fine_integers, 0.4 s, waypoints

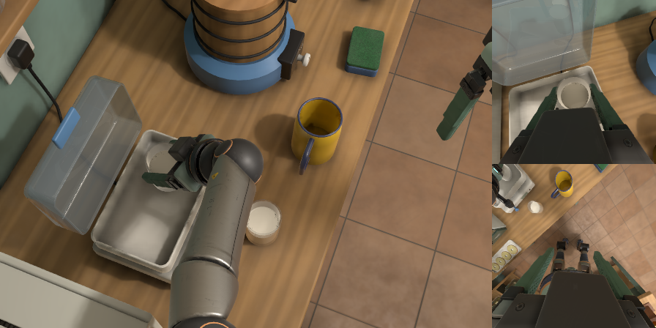R 411 13 408, 0 0 -100, 0 -100 0, 80. L 637 358 125, 55 36 -75, 54 -84 -1, 61. Camera 218 396 1001, 38 -17 -91, -40 -92 0
41051,1311,40833,-31416,-10,7,8000,63719,35780,12534,-26549,-7633,-9891,6086

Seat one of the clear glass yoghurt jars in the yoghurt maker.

41015,1299,40848,-31415,-10,3,8000,63689,35702,10551,-26556,-7621,-9910,5118
